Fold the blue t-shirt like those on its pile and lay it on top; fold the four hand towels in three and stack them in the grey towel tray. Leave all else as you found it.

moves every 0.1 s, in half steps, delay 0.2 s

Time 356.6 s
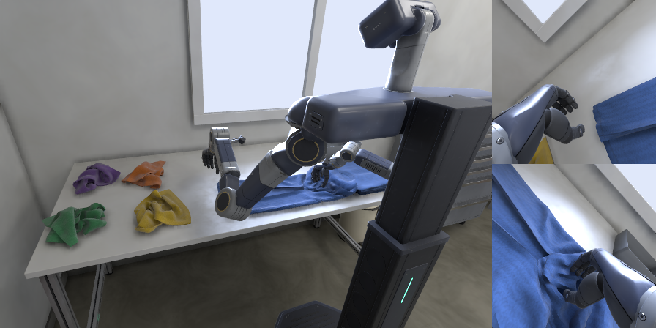C527 R592663528500600500449500586038t515520624i521573625m504573626r487574622l472576609e671631465 L469644520499600503533503406035t515478624i521429625m504428626r488428622l472426609e492623423

Rt500505500i500495500m500494500r500494500l500494500
R502500496t500505500i500495500m500494500r500494500l500495500
Rt500504500i500495500m500494500r500494500l500495500
R502500496t500505500i500494500m500494500r500494500l500495500
R504500496t500505500i500494500m500494500r500494500l501495500
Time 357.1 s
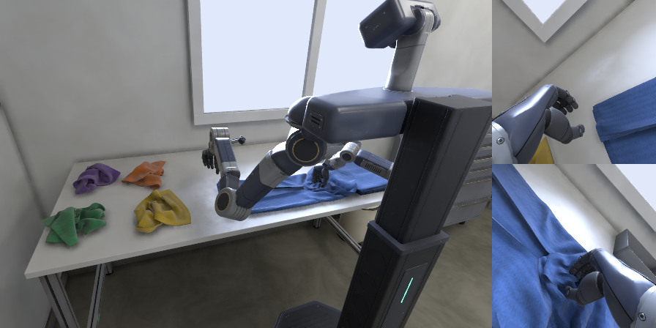C527 R592663528500600500449499586021t515528625i521565626m504564626r487564622l472567609e672631465 L469644520499600503533503406035t515478624i521429625m504428626r488428622l472426609e492623423

Rt500505500i500494500m500494500r500494500l501495500
R502500496t500505500i500494500m500494500r500494500l500495500
R502500496t500505500i500494500m500494500r500494500l500495500
R504498496t500505500i500493500m500493499r500494499l500495500
R504498496t500506499i500493499m500493499r500494499l500495500
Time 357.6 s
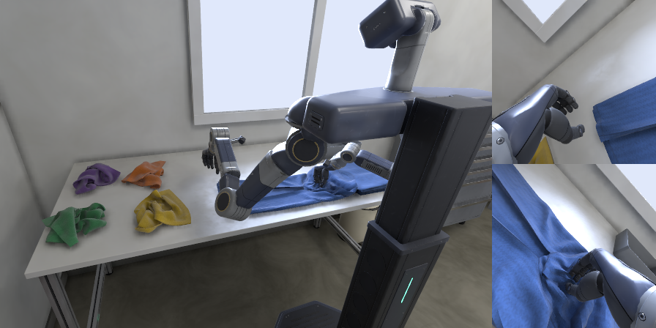C527 R593663527500600500449499586005t515535625i521556626m504555626r487554622l472559609e672631464 L469644520499600503533503406035t515478624i521429625m504428626r488428622l472426609e492623423

R502500496t500507499i500492498m500493499r500494500l500495500
R502500496t500505499i500496499m500497499l500494500
Rt502522492i499487495m501493496
Rt504538482i497478490m501488493
Rt506547472i496473486m501484491
